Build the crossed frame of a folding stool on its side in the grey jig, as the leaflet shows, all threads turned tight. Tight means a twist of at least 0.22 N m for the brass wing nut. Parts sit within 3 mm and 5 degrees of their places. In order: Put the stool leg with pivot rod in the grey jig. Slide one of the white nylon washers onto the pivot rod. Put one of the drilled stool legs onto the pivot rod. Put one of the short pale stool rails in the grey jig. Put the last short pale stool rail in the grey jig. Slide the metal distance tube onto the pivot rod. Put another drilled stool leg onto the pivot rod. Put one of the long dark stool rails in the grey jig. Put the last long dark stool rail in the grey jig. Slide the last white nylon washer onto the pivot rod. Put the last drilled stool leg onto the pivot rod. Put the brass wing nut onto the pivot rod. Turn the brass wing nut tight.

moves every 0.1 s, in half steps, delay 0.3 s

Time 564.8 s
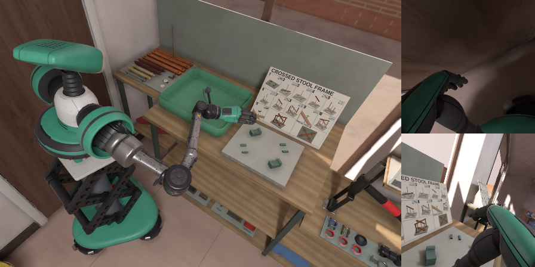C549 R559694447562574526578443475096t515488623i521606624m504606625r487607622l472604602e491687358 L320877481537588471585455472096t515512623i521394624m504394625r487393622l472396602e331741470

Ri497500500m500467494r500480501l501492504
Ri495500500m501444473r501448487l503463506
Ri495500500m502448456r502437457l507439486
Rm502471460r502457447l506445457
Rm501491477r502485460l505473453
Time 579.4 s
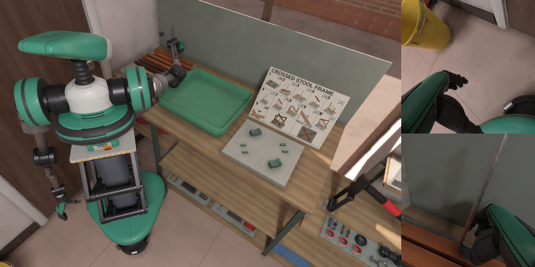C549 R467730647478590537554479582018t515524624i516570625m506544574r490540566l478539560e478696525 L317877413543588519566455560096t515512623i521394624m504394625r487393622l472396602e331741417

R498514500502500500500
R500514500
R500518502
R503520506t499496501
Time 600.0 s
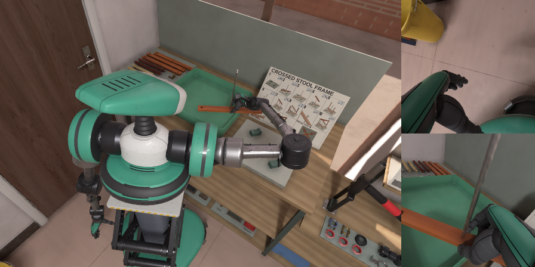C549 R552714482459591512500486599014t515525624i515563625m506545563r490543556l478542550e590656367 L378877384547588500584455530096t515512623i521394624m504394625r487393622l472396602e395741381

B472477477
B476480479
B479482482
B482485485
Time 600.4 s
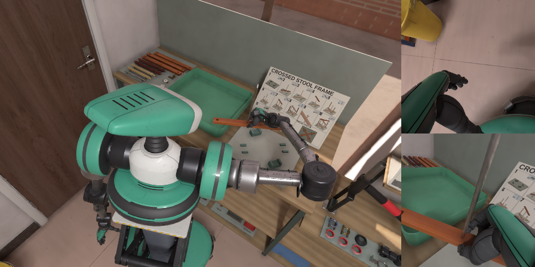C549 R572714457461591516508486599014t515525624i515563625m506545563r490543556l478542550e599656341 L389877374547588496586455523096t515512623i521394624m504394625r487393622l472396602e405741371

B486488489
B490492492
B494495495
hold
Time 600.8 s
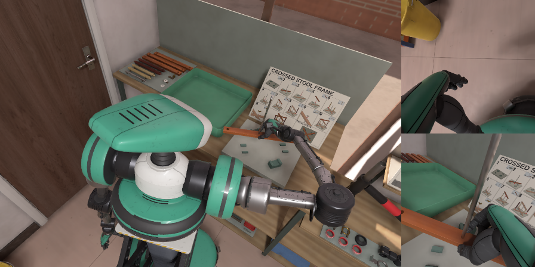C549 R584714438462591518515486598014t515525624i515563625m506545563r490543556l478542550e604656323 L397877367546588493588455517096t515512623i521394624m504394625r487393622l472396602e412741363

hold
hold
hold
hold
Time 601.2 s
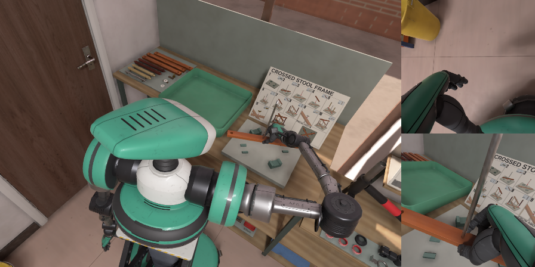C549 R587713432462591519516486598014t515525624i515563625m506545563r490543556l478542550e605656317 L399877365546588493588455516096t515512623i521394624m504394625r487393622l472396602e414741361

R511506506499492501500
R522516515496482501500
R532528522493474501500
R535536522494472503500
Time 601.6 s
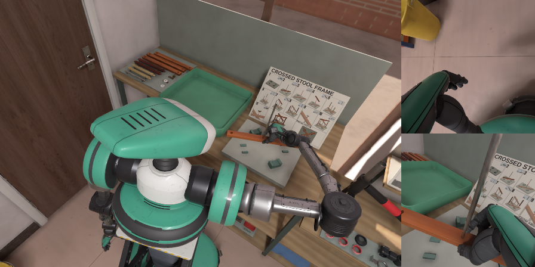C549 R587714433462591519516486598014t515525624i515563625m506545563r490543556l478542550e605656317 L399877365546588493588455516096t515512623i521394624m504394625r487393622l472396602e414741361

R528550518494476503500
R519560512496482501500
R510556507
R504544502
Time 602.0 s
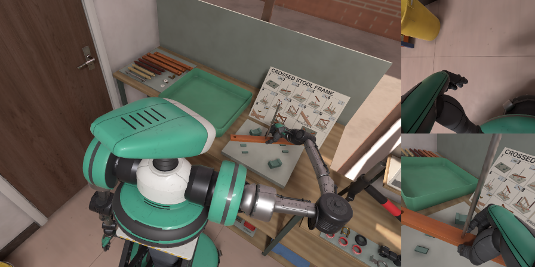C549 R593719436458591509500490600014t515525624i515563625m506545563r490543556l478542550e608672325 L399877365546588492588455516096t515512623i521394624m504394625r487393622l472396602e414741361

R500524500
hold
hold
hold
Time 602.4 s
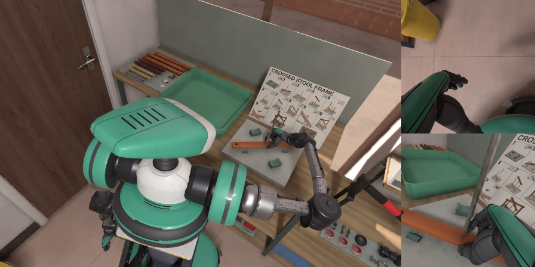C549 R596731438457590504492492599014t515525624i515563625m506545563r490543556l478542550e608682330 L399877365546588492588455516096t515512623i521394624m504394625r487393622l472396602e414741361

hold
R501502499499500499500
R503504497
R501504499
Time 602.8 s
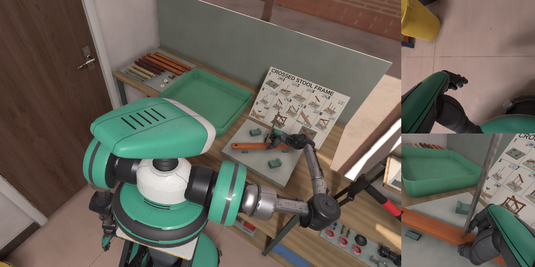C549 R596732438457590504492492599014t515525624i515563625m506545563r490543556l478542550e608682330 L399877365546588493588455516096t515512623i521394624m504394625r487393622l472396602e414741361

R501504499
R500506500
R500506500
R500506500
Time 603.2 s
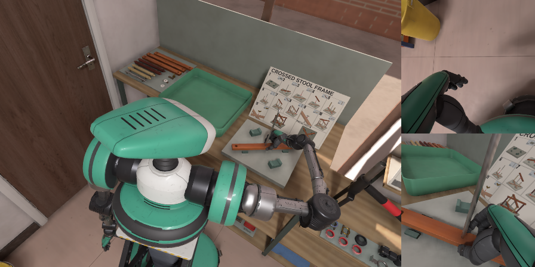C549 R597733438458591503492493599014t515525624i515563625m506545563r490543556l478542550e608683330 L399877365546588493588455516096t515512623i521394624m504394625r487393622l472396602e414741361

R500506500
R500506500
R500504500
R499502499
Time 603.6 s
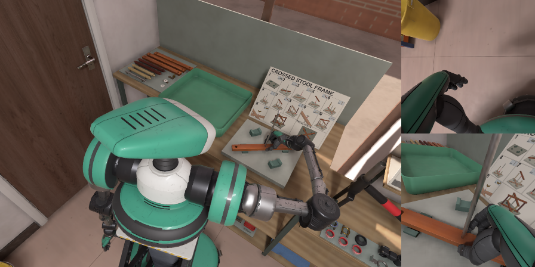C549 R597734438458591503492493599014t515525624i515563625m506545563r490543556l478542550e608683330 L399877365546588493588455516096t515512623i521394624m504394625r487393622l472396602e414741361

hold
hold
R500502500t503529491i505473489
Rt501510498i502491497
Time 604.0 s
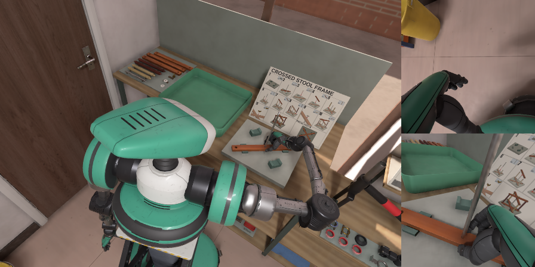C549 R597735438458591504492492599014t515525624i515563625m506545563r490543556l478542550e607684331 L399877365546588493588455516096t515512623i521394624m504394625r487393622l472396602e414741361

Rt500499500i500501500
Ri500501500
Rt500499500i500502500
Rt500498500i500502500
Rt500495500i500506500m500500502r500499501l500499501
Rt500491500i500510500m500499505r500499502l501497503
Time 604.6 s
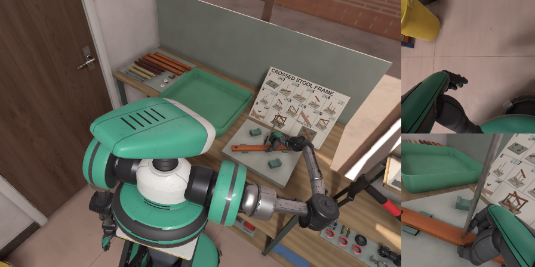C549 R597736438458591503492493599018t515523625i515566626m506545563r490543556l478542550e607684331 L399877365546588493588455516096t515512623i521394624m504394625r487393622l472396602e414741361

Ri500508500m500500506r500498506l500499504
Rm500500506r500499504l500499503
R499500499t499495500m500500506r500497504l501500506
Rm500499505r500499505
R501496499
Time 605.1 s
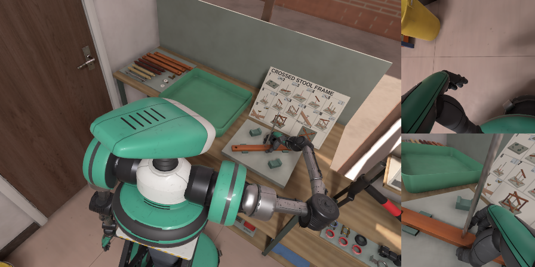C549 R597736438458591503492493599027t516518624i515575626m506544568r490541560l478540554e607684331 L399877365546588493588455516096t515512623i521394624m504394625r487393622l472396602e414741361

R508480500t499498500r500501503l500500502
R518460502t499501500
R532448505t500504500r500500501
R545442507
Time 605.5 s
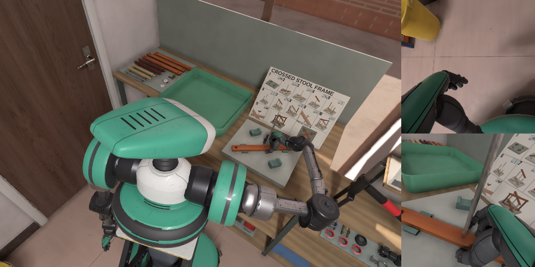C549 R597735438458591503492493599030t515514624i515575626m506543574r490540565l479540559e607684331 L399877365546588493588455516096t515512623i521394624m504394625r487393622l472396602e414741361

R550430516504502496500
R547420524510506488500
R524408540519510479500
R498400557528516471500
